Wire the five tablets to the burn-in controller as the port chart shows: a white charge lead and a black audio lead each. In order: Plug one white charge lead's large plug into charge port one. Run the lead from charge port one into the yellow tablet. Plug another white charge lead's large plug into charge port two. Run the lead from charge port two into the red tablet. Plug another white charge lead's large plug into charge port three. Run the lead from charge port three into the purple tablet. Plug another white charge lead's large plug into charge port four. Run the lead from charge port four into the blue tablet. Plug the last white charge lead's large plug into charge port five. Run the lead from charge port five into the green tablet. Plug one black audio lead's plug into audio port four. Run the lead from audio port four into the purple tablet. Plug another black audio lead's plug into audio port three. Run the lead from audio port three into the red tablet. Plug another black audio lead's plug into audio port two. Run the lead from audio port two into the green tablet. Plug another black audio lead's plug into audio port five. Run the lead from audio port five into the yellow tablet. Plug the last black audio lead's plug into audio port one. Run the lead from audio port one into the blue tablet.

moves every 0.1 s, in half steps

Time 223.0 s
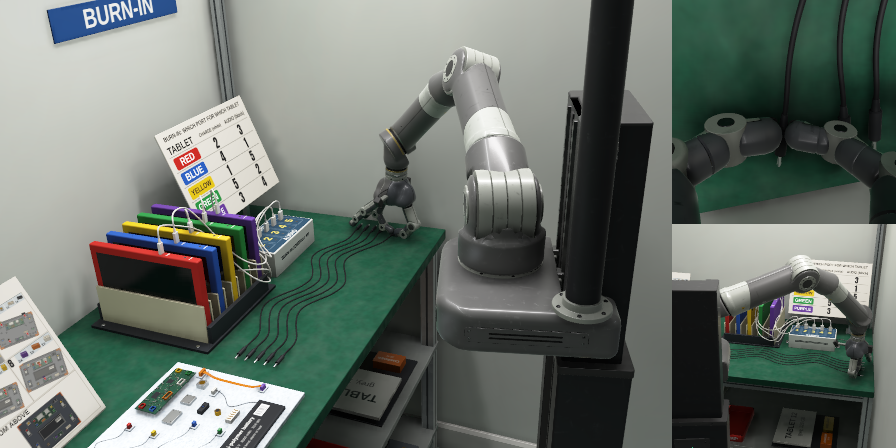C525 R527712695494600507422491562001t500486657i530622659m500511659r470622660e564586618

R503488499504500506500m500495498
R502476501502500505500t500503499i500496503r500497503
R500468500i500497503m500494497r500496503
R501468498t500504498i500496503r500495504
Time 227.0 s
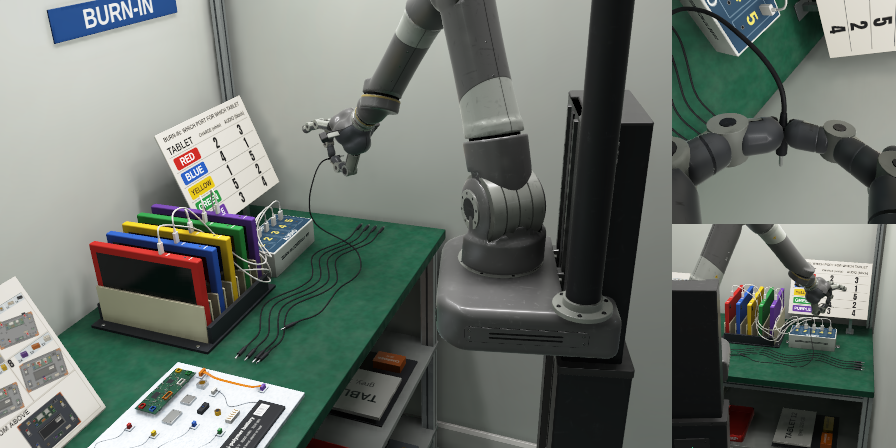C525 R487646672456569558465428560000t500487658i530596676m500510660r470596676e550533565

R484516503493500521500
R475526504487500531500
R462542506481500548500
R458550511478504558500
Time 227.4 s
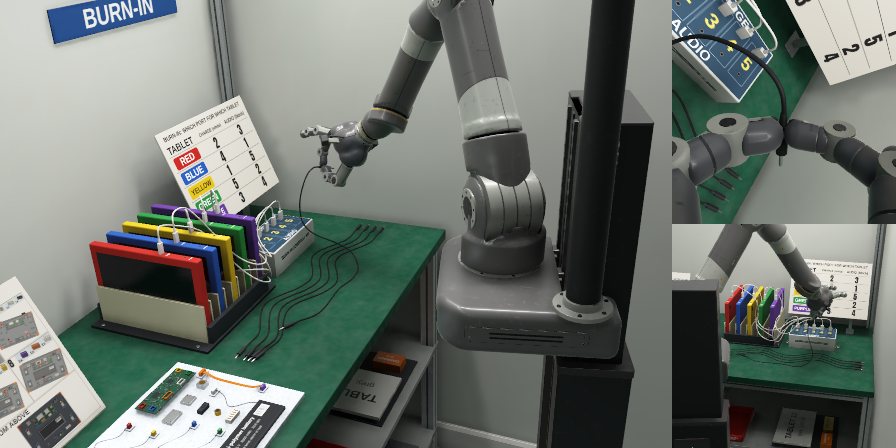C525 R479653673437559550488429569000t500487658i530595676m500510660r470596676e551538576

R456552510477506560500
R458552506476506562500
R459552507476510562500
R461552510477512560500
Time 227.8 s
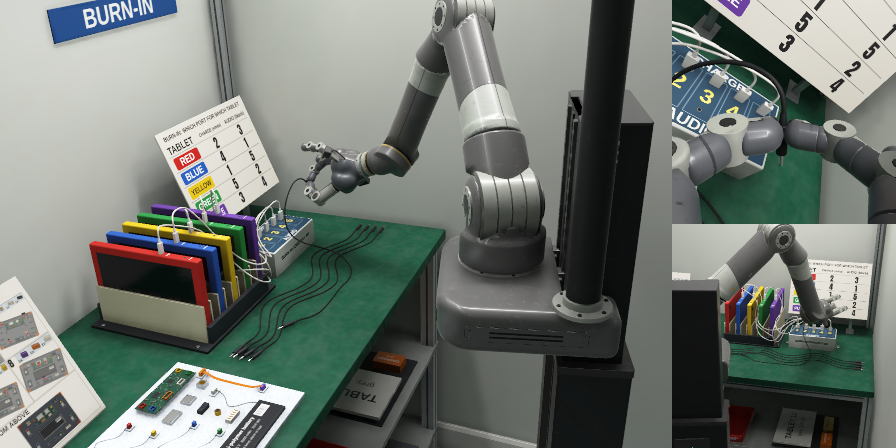C525 R470664675419535547523445580000t500487658i530595676m500510660r470596676e556554597

R461552510478512558500
R461554510476514557500e506618579
R461558510474518557500e475618565
R459558507478518552500e476618555
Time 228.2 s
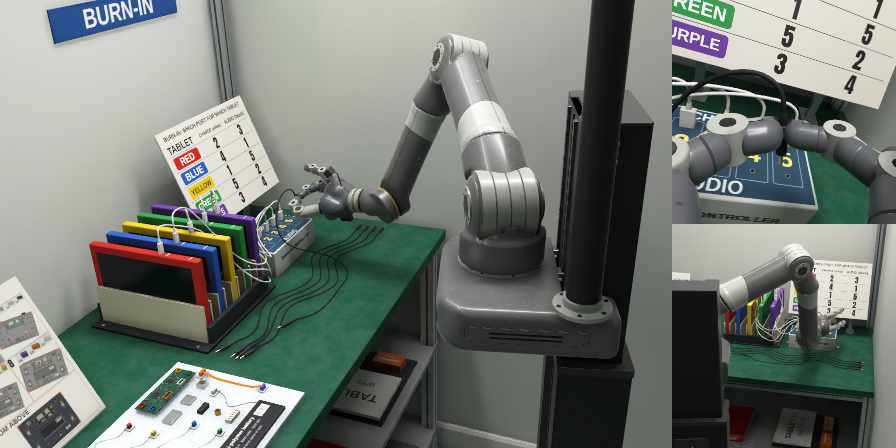C525 R461675678415509553550476584000t500487658i530595676m500510660r470596676e557578614

R468554506481516542500e495612545
R476542507484512533500
R482530504490510524500
R489520502493506513500
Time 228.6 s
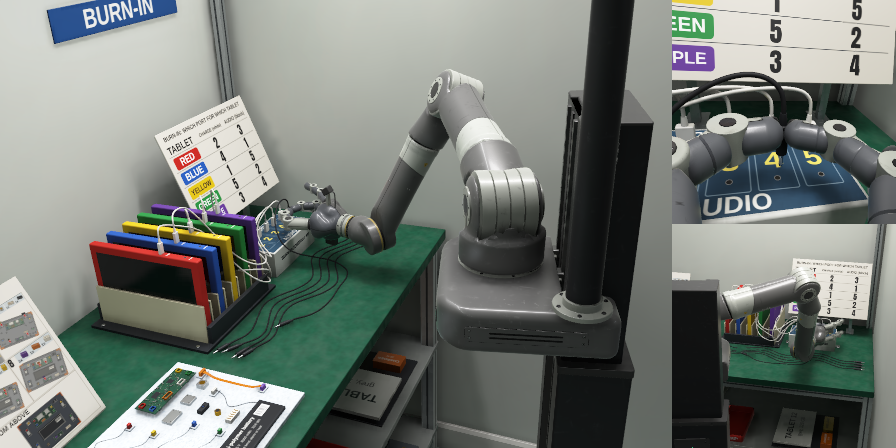C525 R456684679420497559560497580000t500487658i530595676m500510660r470596676e557598621

hold
hold
hold
hold
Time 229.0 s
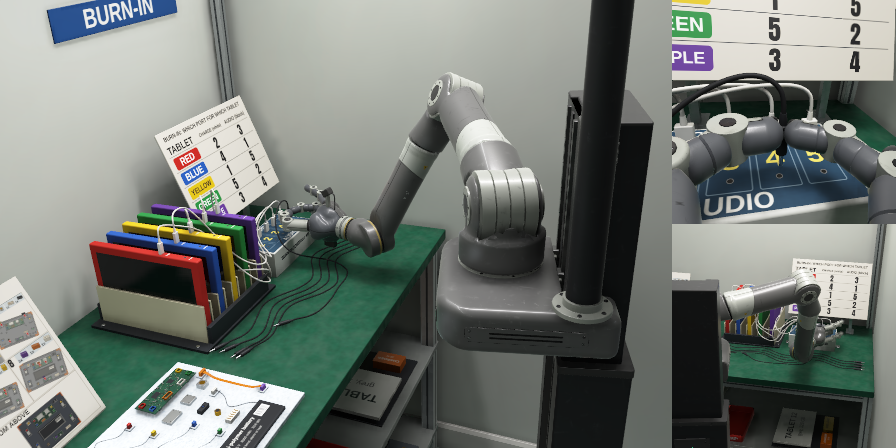C525 R456684679420496560560498580000t500487658i530595676m500510660r470596676e557600622

hold
R498508499501500503500
R499516497503500503500
R499516497501500503500
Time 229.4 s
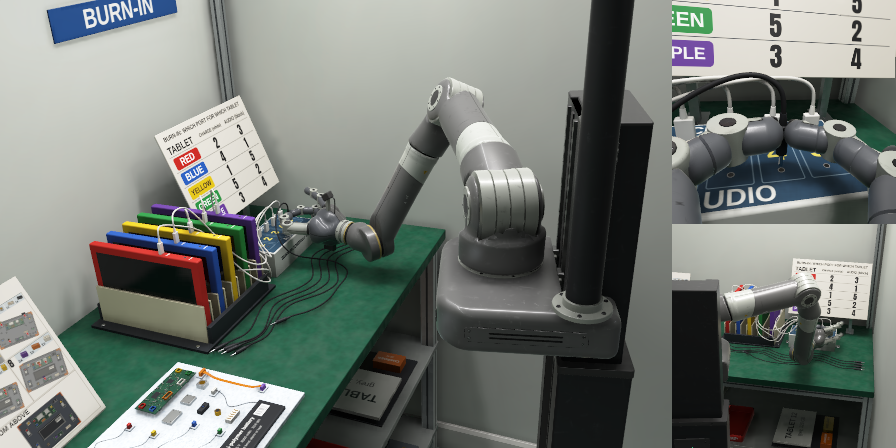C525 R456686679420495560560498580000t500487658i530595676m500510660r470596676e557603622

R500506500
R499504502
R497506501
R497510501
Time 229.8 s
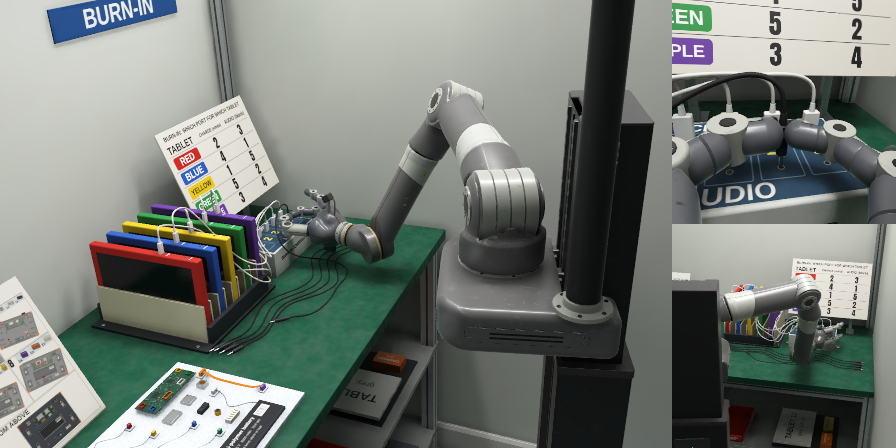C525 R456687679420494560560498580000t500487658i530595676m500510660r470596676e557605623

R500516500
hold
R498510499
R498504499
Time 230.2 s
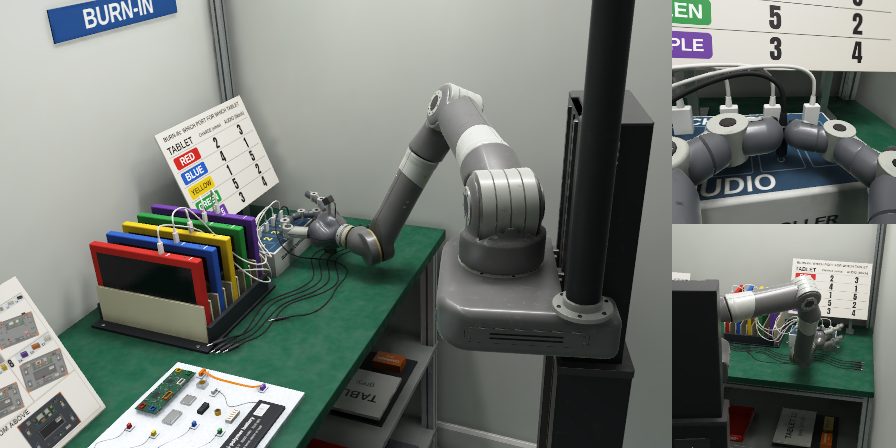C525 R456689679420494560560498580000t500487658i530595676m500510660r470596675e556606623

hold
hold
R498510499
R498518499
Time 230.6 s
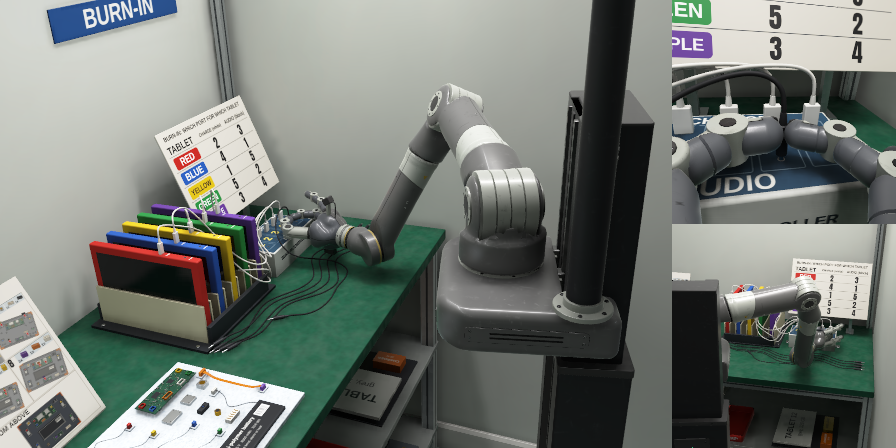C525 R456689679420494560560498580000t500487658i530595676m500510660r470596675e556607623

R500522500
R500526500
R500526500
R500520500
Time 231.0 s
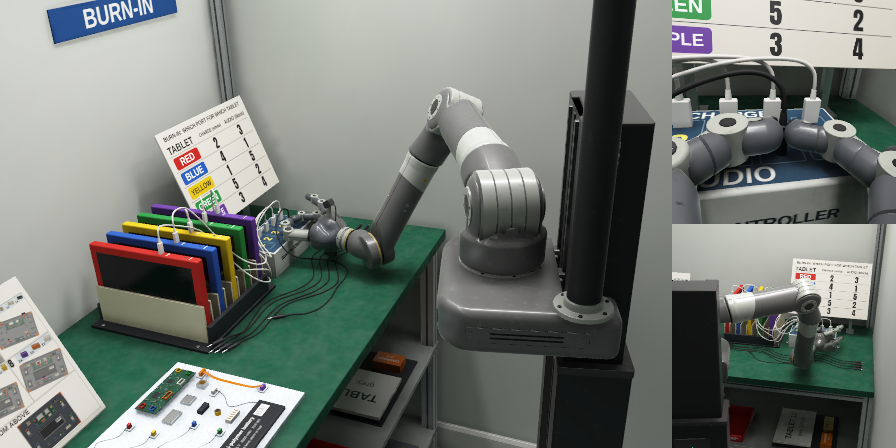C525 R456690679420493560560498580000t500487658i530595676m500510660r470596675e556609623

R498516499
R498510499
hold
R498508499
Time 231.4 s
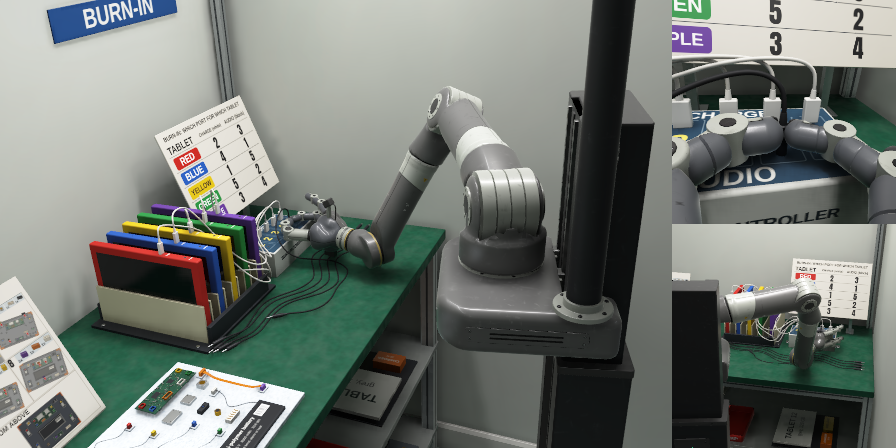C525 R456690679420494560560498580000t500487658i530595676m500511660r470596675e556608623

hold
hold
hold
hold
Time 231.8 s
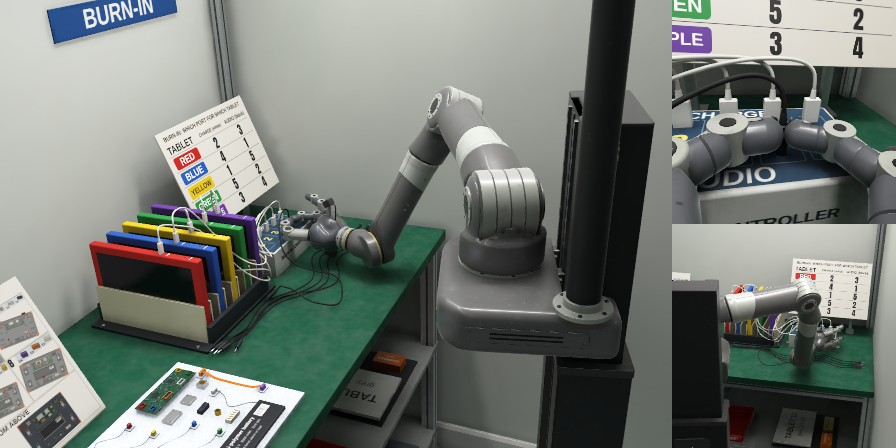C525 R456690679420494560560498580000t500487658i530595676m500511660r470596675e556608623

hold
hold
hold
hold
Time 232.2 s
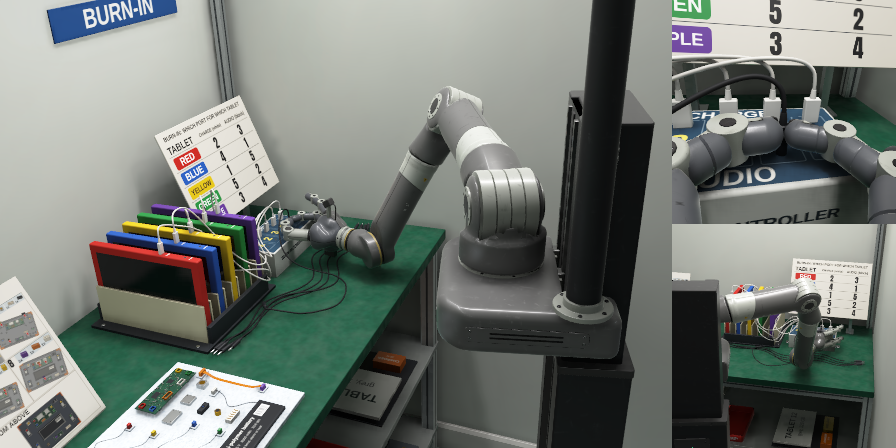C525 R456690679420494560560498580000t500487658i530595676m500511660r470596675e556608623

hold
hold
hold
hold
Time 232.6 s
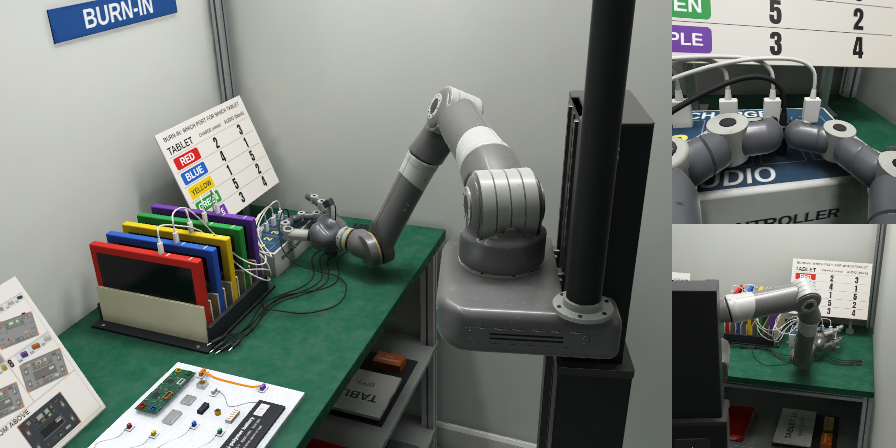C525 R456690679420494560560498580000t500487658i530595676m500511660r470596675e556608623

hold
hold
hold
hold
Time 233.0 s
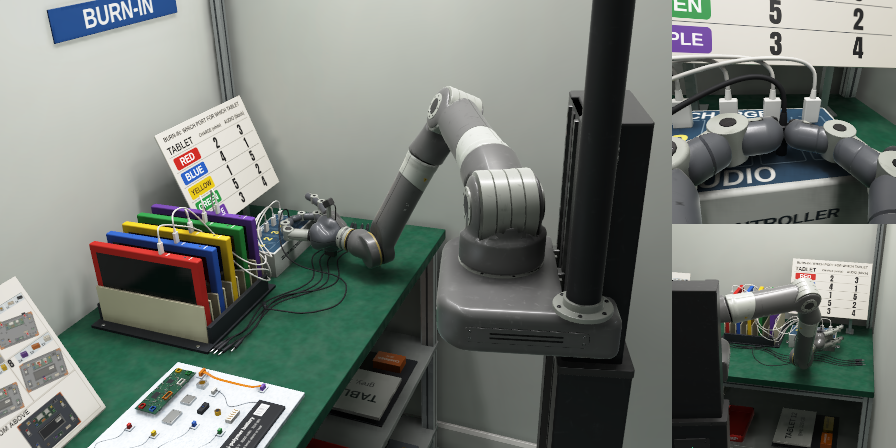C525 R456690679420494560560498580000t500487658i530595676m500511660r470596675e556608623

hold
hold
hold
hold
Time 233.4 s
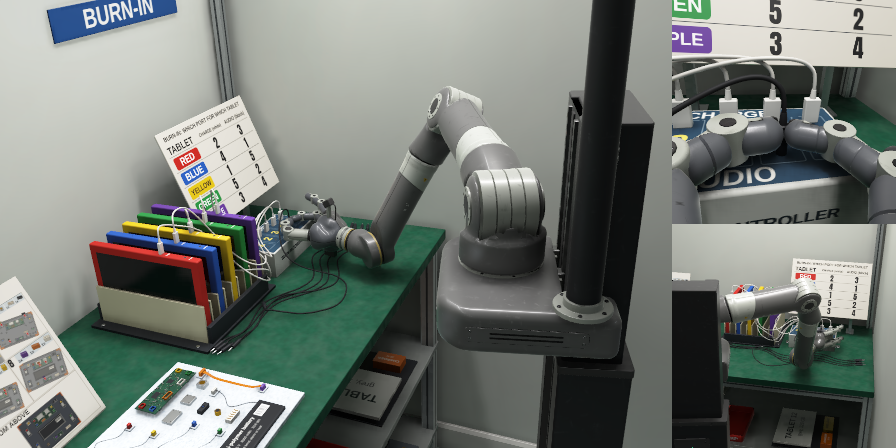C525 R456690679420494560560498580000t500487658i530595676m500511660r470596675e556608623

hold
hold
hold
hold
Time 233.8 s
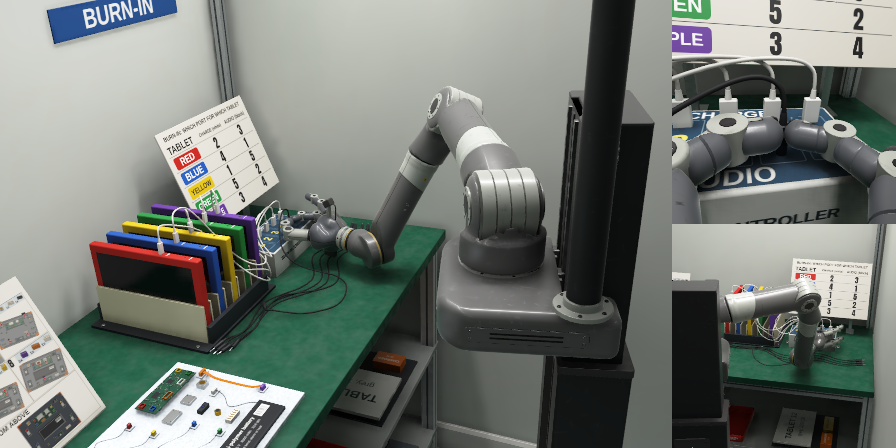C525 R456690679420494560560498580000t500487658i530595676m500511660r470596675e556608623

hold
hold
Ri500499500m500475482r500498501
R498506499t500508496m500487493r500499500
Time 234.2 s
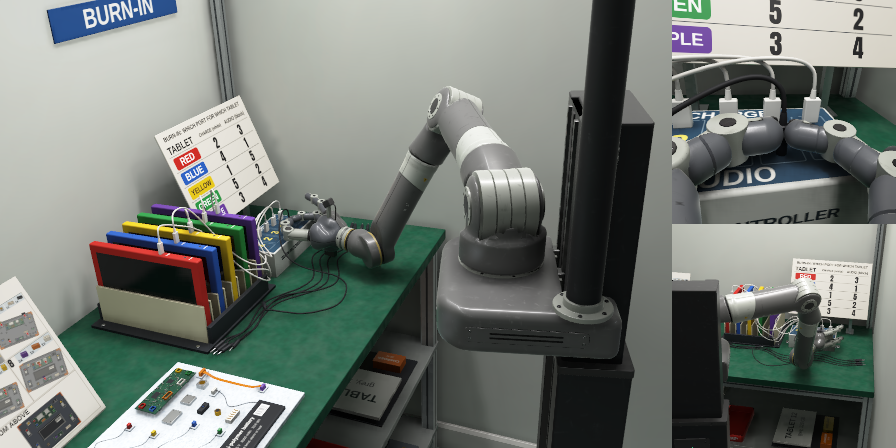C525 R456690679420494560560498580000t500487658i530595676m500511660r470596675e556608623

R498502499t500499500i500501500m500499500r500501500
R498500499t500498500i500501500m500501500r500501500
R498498499t500497500m500503500
Rt500496500m500504500r500499500
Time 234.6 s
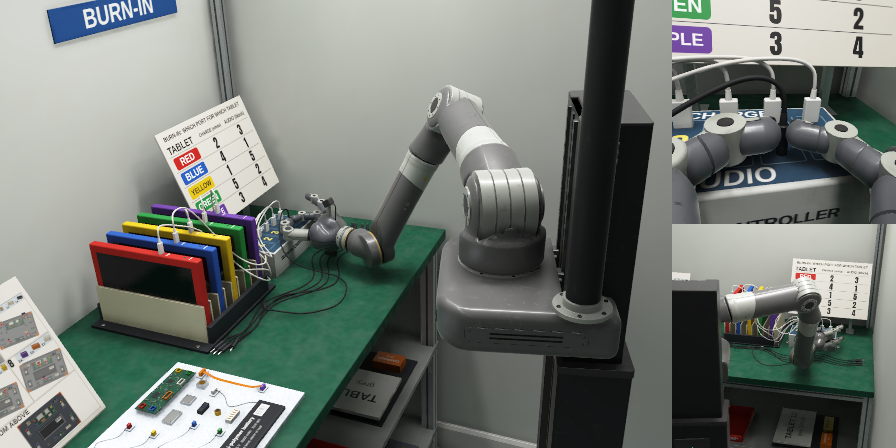C525 R456690679420495560560498580004t500485658i530596676m500512660r470598675e557608623

R500496500t500497500
R504494495
R512490491r500499501
R520482484
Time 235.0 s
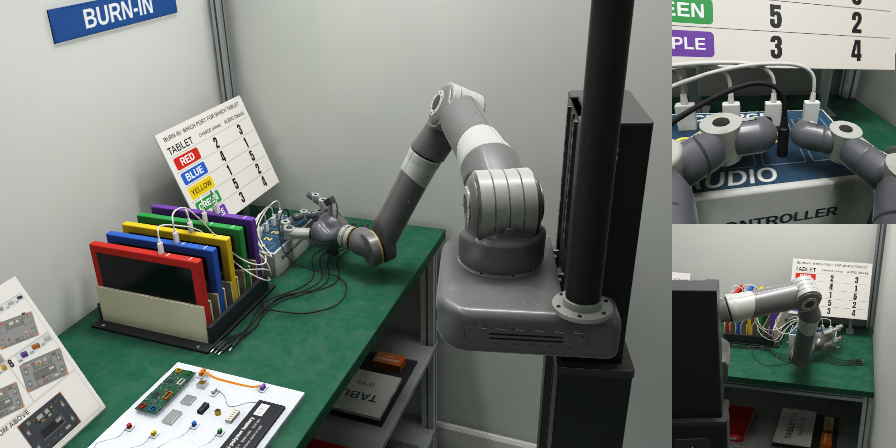C525 R458688678420495560560498580009t500483658i530596676m500515661r470597675e558606623

R526474480i500509495r500509496
R528472476491498497500i500517491r500517490
R529476472480494491500i500520488r500517490e511418481
R530478457467494484500i500518488r500516489
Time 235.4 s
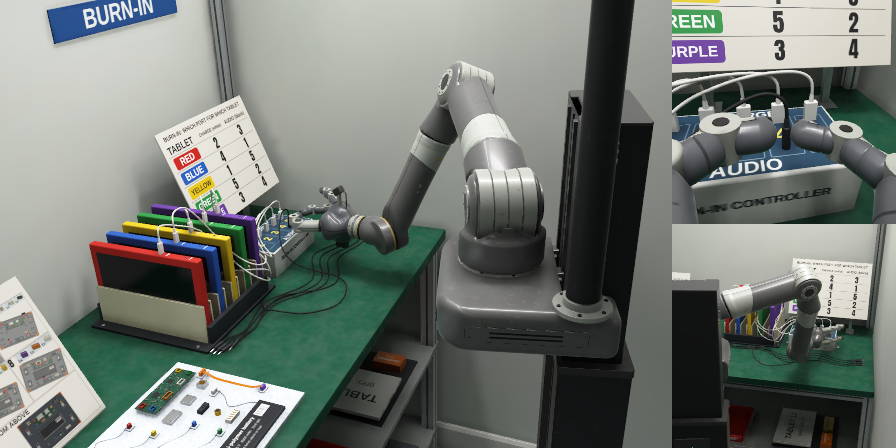C525 R464683672419505558558504581009t500483658i530613667m500515661r470612667e562594620

R533482442459494477500t500501500i500513490r500513490
R533490429457496472500i500509493r500510492e504374440
R532498422454498467500i500505496
R526504414453502465500
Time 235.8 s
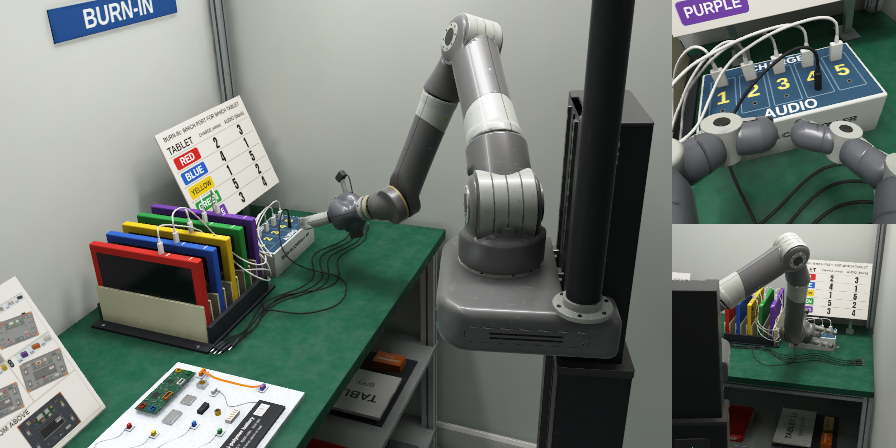C525 R470682658421535551559518579008t500483658i530624658m500515661r470623658e562567608

R522506408456504461500i500501499r500502499
R516510406460510458500
R512514407461514459500
R504512415466516463500
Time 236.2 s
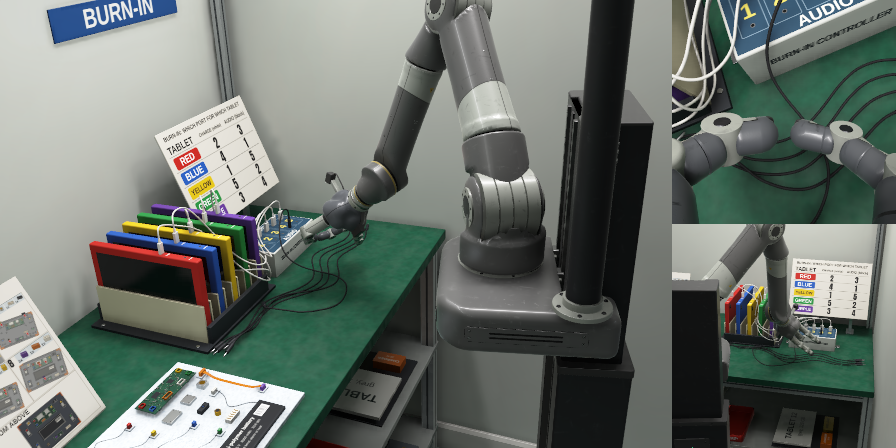C525 R475686635443573538572523565008t500484658i530623659m500515661r470624658e552547589

R501510430473516469500i500502498
R496510437478516473500
R496508446481516476500
R493506453485516482500
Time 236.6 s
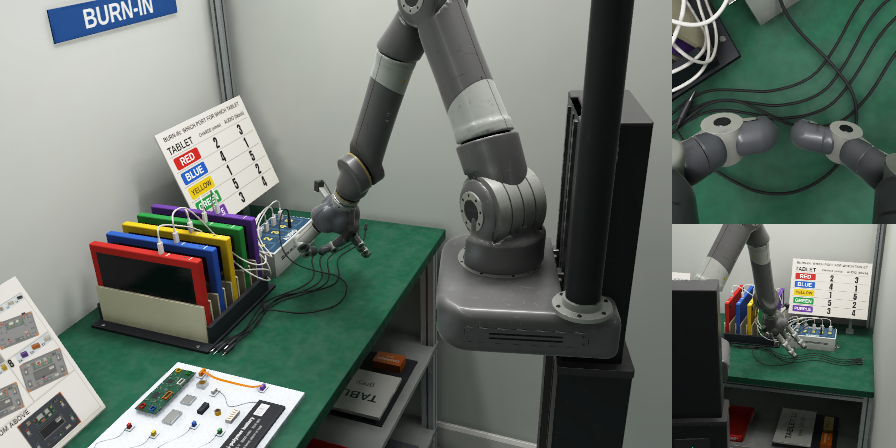C525 R475688621461587531583518552008t500484658i530623659m500515661r470624658e538540575

R493506459486514485500
R492506461488514485500i500503497
R492506461488514485500
R492506461488516485500
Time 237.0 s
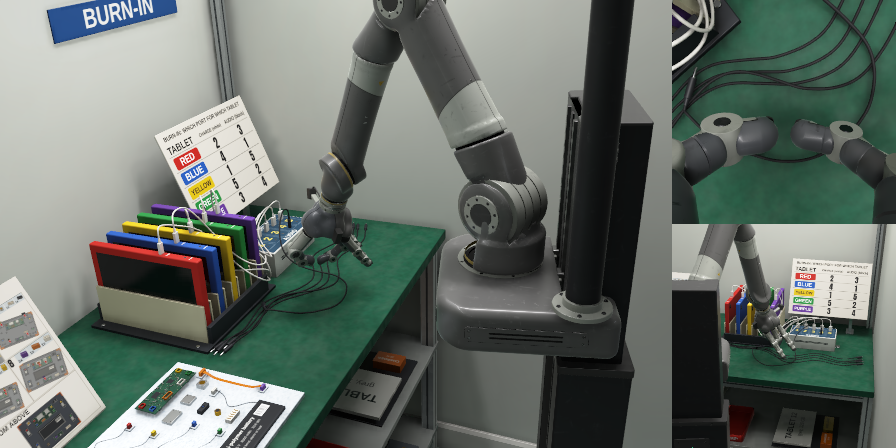C525 R474689612474593526590514541008t500484658i530623659m500515661r470624658e527538563

R492506463489518488500
R489506464491518488500
R490506463489516488500
R490506463489516490500
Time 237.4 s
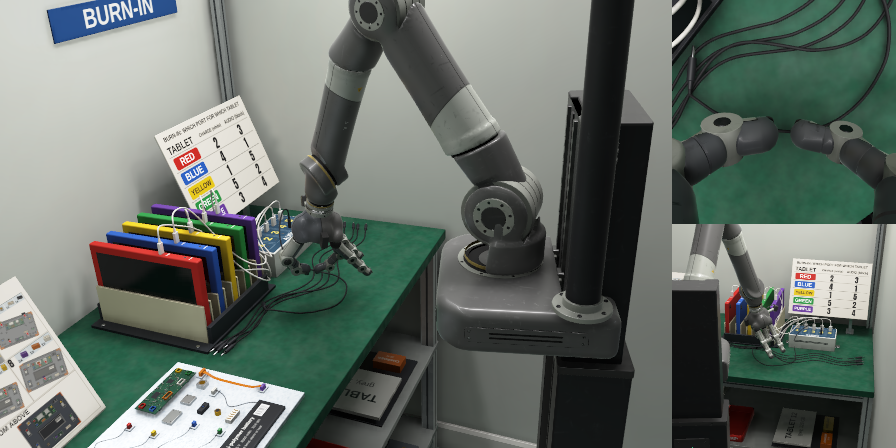C525 R472691604485597521596509527008t500484658i530622659m500515661r470624658e516539552

R487506457489522490500
R481508445488530487500
R474508436486534487500
R466508429484540486500
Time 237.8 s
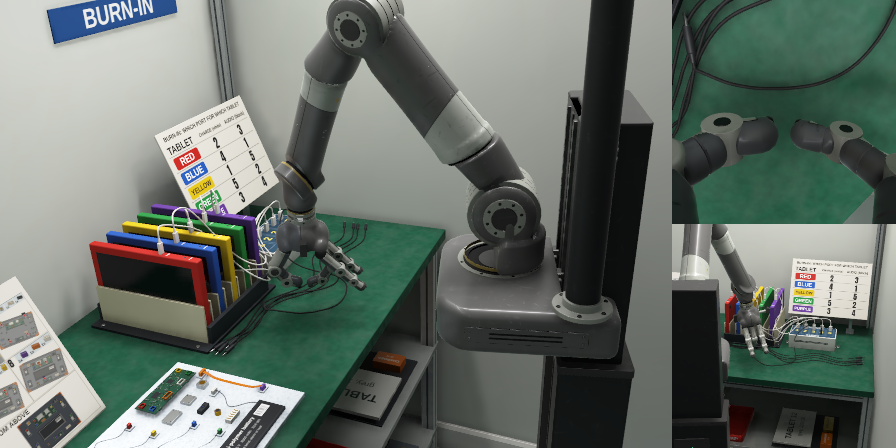C525 R468692591498599513600502503008t500484658i530622659m500515661r470624658e507542540

R458508422483548488500
R444506417484552492500
R435504420487552495500e467526461
R426502426490552499500e468526463
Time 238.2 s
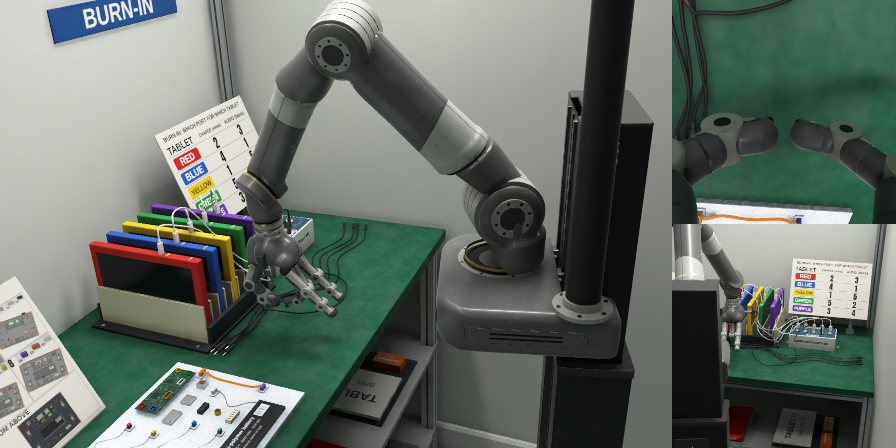C525 R457693575505600502595496468008t500484658i530622659m500515661r470624658e498548529

R417502433491550501500e468528463
R419506446494544504500e468532465
R428514462497536503500e465540460
R450520478499524504500e467540461
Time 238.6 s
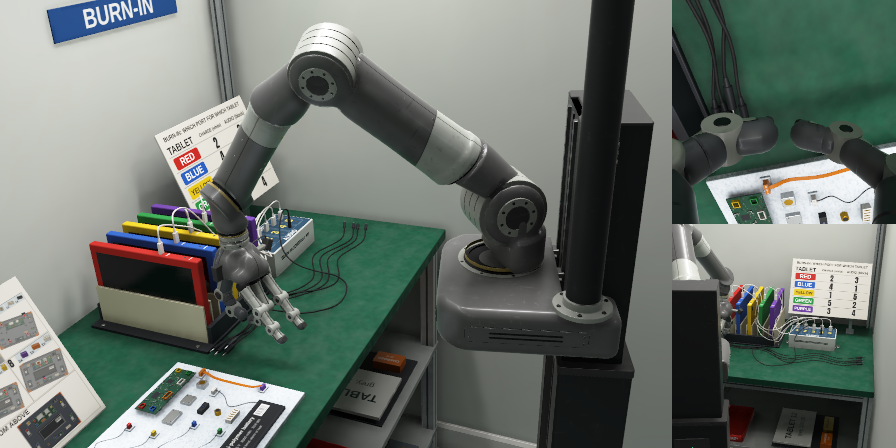C525 R439695562504600496577494436008t500484658i530622659m500515661r470624658e490556520

R472526490499514504500e475534470
R490520499499508504500e486520485
hold
hold
